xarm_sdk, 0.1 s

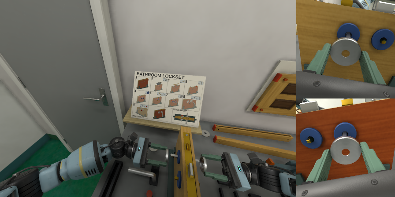R 344 -219 975, 17 99 -1, 98 -17 8, 54. L 375 -57 971, -15 -99 0, -99 15 -8, 55. Base. Head 2 35. Camera 140 3 1429, 82 3 -57, 3 -100 0
right.set_servo_cartesian([343.9, -218.5, 974.5, 96.6, -85.1, 163.8])
right.set_gripper_position(421)
left.set_servo_cartesian([375.4, -57.0, 971.0, -93.5, -85.5, 175.0])
left.set_gripper_position(422)
base.move(0.0, 0.0, 0.0)
head.move(1.9, 34.6)

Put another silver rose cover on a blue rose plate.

right.set_servo_cartesian([344.7, -212.5, 982.4, 90.8, -85.3, 169.6])
right.set_gripper_position(345)
left.set_servo_cartesian([373.8, -63.1, 980.0, -93.5, -85.5, 174.0])
left.set_gripper_position(346)
base.move(-0.2, -0.1, 0.0)
head.move(2.0, 34.5)
